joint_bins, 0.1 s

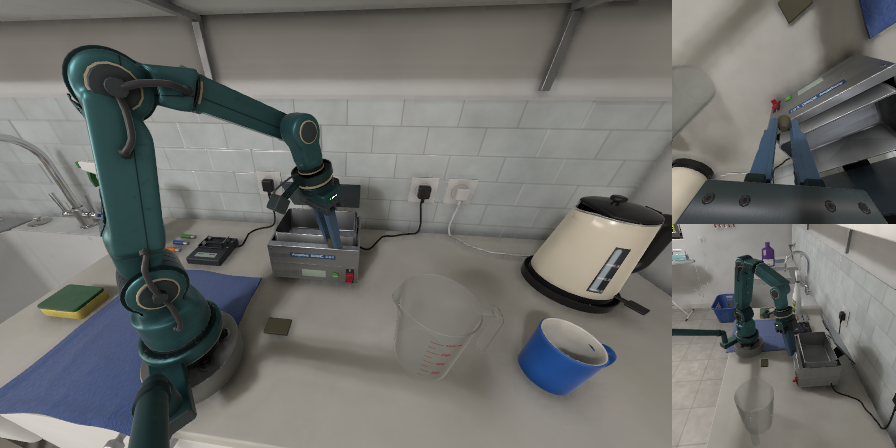R joints -5 6 108 -1 52 2, 295 -17 149, 26 1 -97, -7 100 -1, 17. Camera 56 -330 429, 53 67 -52, 78 -62 0

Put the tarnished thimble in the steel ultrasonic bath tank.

110 128 128 123 125 145 0
